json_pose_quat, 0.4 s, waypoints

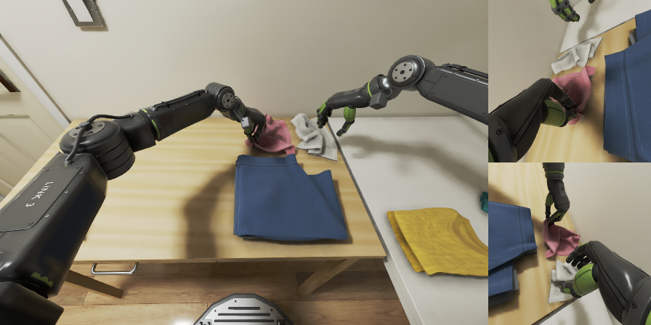R 583 -264 952, 1 1 -100, 67 74 1, 42, tips 15 18 124, 21 75 126, 4 76 125, -13 76 122, -28 78 109. L 629 -35 869, 5 -2 -100, -54 84 -4, 0, tips 14 -37 125, 22 -51 126, 6 -51 126, -12 -47 122, -28 -49 109. Base. Head 0 49. Camera 102 -2 1344, 66 0 -75, 0 -100 0
{"right": {"position": [0.583, -0.264, 0.952], "rotation": [0.002, 0.359, 0.933, 0.005], "gripper": 0.042, "thumb": [0.015, 0.018, 0.124], "index": [0.021, 0.075, 0.126], "middle": [0.004, 0.076, 0.125], "ring": [-0.013, 0.076, 0.122], "little": [-0.028, 0.078, 0.109]}, "left": {"position": [0.629, -0.035, 0.869], "rotation": [0.020, -0.282, 0.959, -0.014], "gripper": 0.000, "thumb": [0.014, -0.037, 0.125], "index": [0.022, -0.051, 0.126], "middle": [0.006, -0.051, 0.126], "ring": [-0.012, -0.047, 0.122], "little": [-0.028, -0.049, 0.109]}, "base": [0.000, 0.000, 0.000], "head": [0.001, 0.852]}

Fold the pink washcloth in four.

{"right": {"position": [0.583, -0.229, 0.952], "rotation": [0.001, 0.381, 0.924, 0.004], "thumb": [0.015, 0.018, 0.125], "ring": [-0.012, 0.075, 0.122]}, "left": {"position": [0.632, 0.025, 0.881], "rotation": [0.038, -0.295, 0.955, -0.013], "thumb": [0.020, -0.075, 0.105], "index": [0.018, -0.028, 0.115], "middle": [0.005, -0.039, 0.120]}, "head": [0.000, 0.852]}
